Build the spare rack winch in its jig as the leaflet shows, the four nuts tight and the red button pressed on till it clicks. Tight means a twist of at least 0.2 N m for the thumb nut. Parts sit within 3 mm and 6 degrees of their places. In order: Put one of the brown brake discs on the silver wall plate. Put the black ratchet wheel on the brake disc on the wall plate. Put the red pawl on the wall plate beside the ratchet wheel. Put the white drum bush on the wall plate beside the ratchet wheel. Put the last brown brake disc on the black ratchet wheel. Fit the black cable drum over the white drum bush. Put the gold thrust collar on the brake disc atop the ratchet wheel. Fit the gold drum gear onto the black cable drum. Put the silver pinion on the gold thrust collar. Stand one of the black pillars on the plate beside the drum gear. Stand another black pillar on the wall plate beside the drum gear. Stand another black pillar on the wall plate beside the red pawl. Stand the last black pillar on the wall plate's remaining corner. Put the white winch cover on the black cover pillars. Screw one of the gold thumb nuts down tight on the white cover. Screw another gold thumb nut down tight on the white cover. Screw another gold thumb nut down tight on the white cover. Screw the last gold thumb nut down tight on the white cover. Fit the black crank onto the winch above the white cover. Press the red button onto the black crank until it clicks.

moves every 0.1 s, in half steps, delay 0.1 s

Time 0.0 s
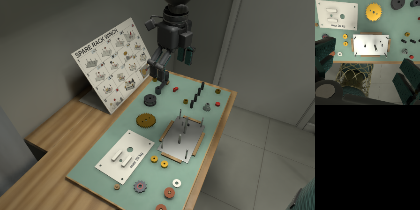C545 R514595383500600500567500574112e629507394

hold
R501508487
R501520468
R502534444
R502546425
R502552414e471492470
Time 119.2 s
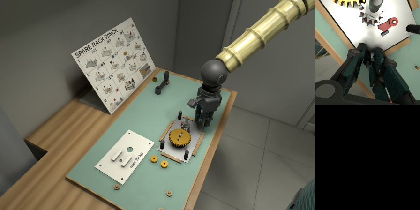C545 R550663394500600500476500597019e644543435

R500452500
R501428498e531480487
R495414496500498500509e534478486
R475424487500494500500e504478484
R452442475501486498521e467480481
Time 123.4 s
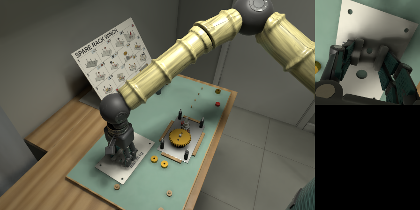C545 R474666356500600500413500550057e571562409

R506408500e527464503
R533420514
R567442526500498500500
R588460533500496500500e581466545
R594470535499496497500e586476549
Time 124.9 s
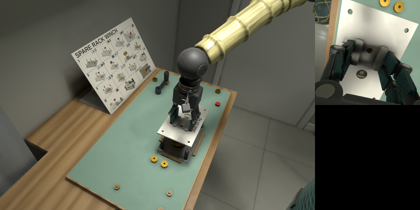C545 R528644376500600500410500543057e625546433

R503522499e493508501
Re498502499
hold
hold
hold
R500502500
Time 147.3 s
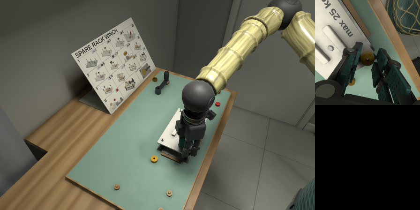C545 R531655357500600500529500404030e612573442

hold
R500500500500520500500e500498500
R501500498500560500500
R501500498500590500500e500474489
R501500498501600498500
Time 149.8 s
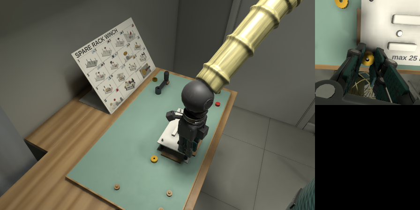C545 R531655356500600499563500578020e610523406

R498498499502616501500
R498498499500616500500e486446399
R498498499502588501500
R498498499502540501500
R498498499500510500500
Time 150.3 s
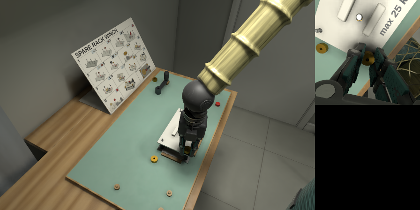C545 R531656356500600499597500475020e607509381

hold
hold
R500500500500500500500
hold
hold
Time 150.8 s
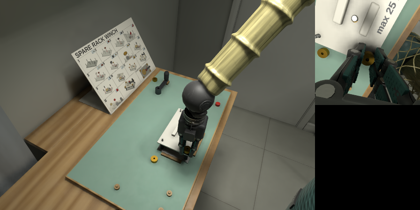C545 R531656356500600499595500469020e607508380

hold
R500500500500500500500
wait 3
R500500500500500500510
hold
hold
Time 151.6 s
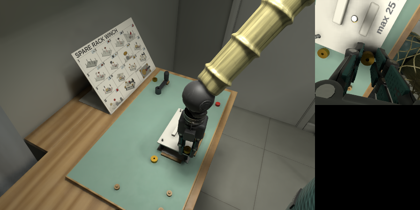C545 R531656356500600499595500469030e607508379

hold
R500500500500486500500
R498498499500442500500e508522549
R498498499500402500500e512540585
R499500502500388500500e513552597
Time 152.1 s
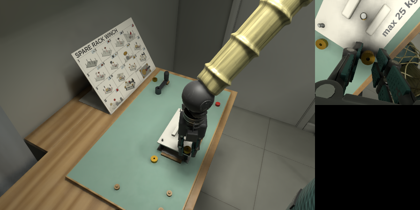C545 R531655356500600499599500489030e608510384

R500500500500386500500e512558594
R501500498500386500500e509560586
R501500498500386500500e508560579
R500502500500388500500e505560570
R500502500500390500500e504560562
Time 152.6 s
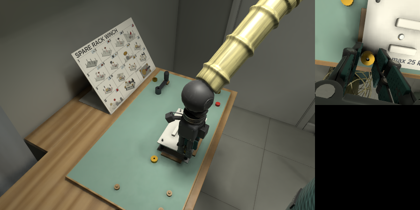C545 R531655356500600500545500589030e611525409

R501500498500392500500e503558555
R501500498500392500500
R500502500500394500500e501552544
R499502497500394500500e501554544
R500502500500396500500
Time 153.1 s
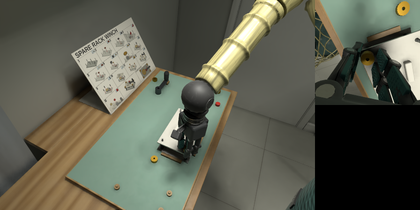C545 R531655356500600500445500584030e612541424

R500500500500396500500e501546533
R499498497500396500500
R500502500500394500500e501546529
R501502498500396500500
R501500498500396500500e501542524
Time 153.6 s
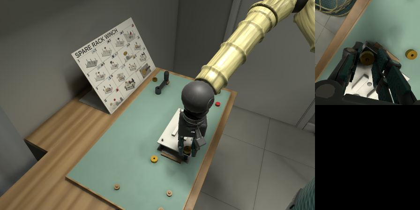C545 R531655356500600501400500498030e612554433

R500498500500394500500
R500502500500398500500e501540522
R500502500500398500500
R500500500498400499500e501536518
R500500500498400499500
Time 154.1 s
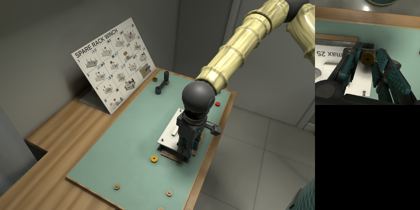C545 R531655357500600500447500415030e612564439

R500500500500400500500e498534514
R499500497499400502500
R501500498500412500482e500528511
R500500500500450500500
hold
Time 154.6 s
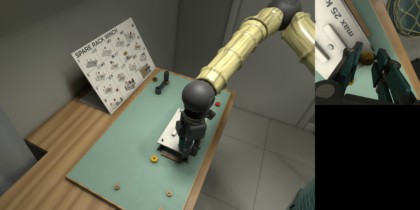C545 R531655357500600500531500405024e611573442

hold
R500500500500514500500
R500500500500552500500e500484494
R500500500500586500500e500474489
R500500500500598500500e501470487
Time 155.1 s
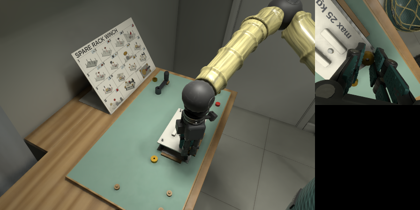C545 R531655357499600500507500400020e612572442

R500500500501600498500e499468487
R500500500501600498500e498466484
R501500498503602499500e497462481
R501500498503600499500
R500500500500602500500e500464480
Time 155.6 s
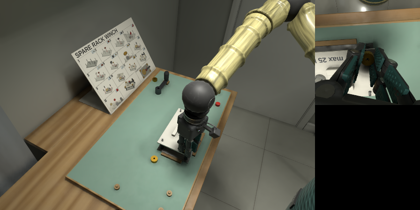C545 R531655357499600500422500438020e612563438

R500500500500606500500e500466480
R500500500501604498500
R498500499501604498500e498458475
R498500499501604498500e498460475
R500500500500604500500e499456471
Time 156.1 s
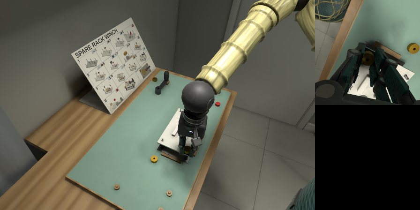C545 R531655356500600500405500533020e612552432

R500500500500606500500e499454467
R500500500501606498500e498454464
R500500500501606498500e496452459
R500500500503608499500e495448455
R500500500502608501500
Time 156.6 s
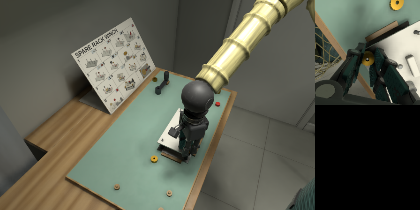C545 R531656356500600500469501595020e612540423

R500498500500610500500e496442444
R500498500501610498500e493444440
R500498500501612498500e490440431
R500498500503616499500e490438422
R500498500503616499500
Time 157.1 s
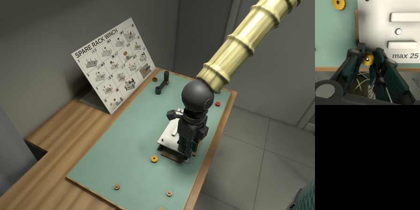C545 R531656356500600499568501573020e611524408

R500498500501614498500e488442406
R500498500501616498500e487446403
R500498500503598499500e487456414
R498498499503550499500
hold
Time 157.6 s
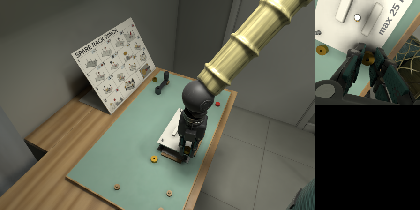C545 R531656356500600499596500472020e608510384

R500498500500502500500
hold
hold
R500498500500498500510
hold
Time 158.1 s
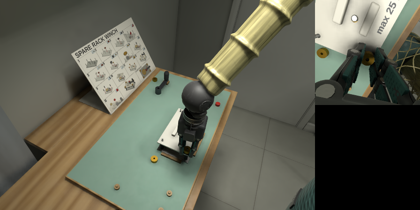C545 R531656356500600499595499470020e607509382

hold
hold
R500500500500482500500
R501500498500436500500e510526554
R500500500500398500500e513546586
